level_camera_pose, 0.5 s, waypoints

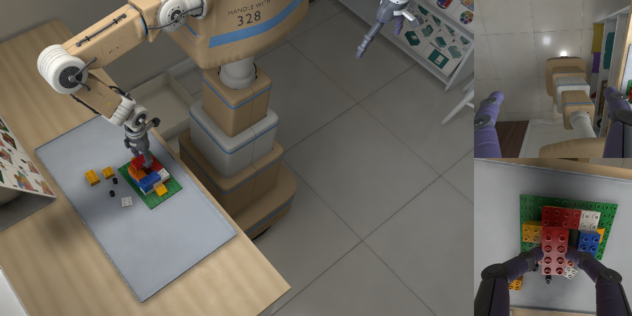R -226 1352 861, 0 100 0, 69 0 -72, 24, tips 0 -19 145, 0 22 146. L 428 920 974, 0 100 0, -78 0 -62, 126, tips 0 75 146, 0 -74 147. Base. Camera 1458, 5 84 54, 100 -6 0
R444838465500600500569500428024t500500500i500500500 L607730493500600500422500438126t500500500i500500500 B500500500

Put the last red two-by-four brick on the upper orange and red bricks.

R447839470500600500565500424010t500530484i500456475
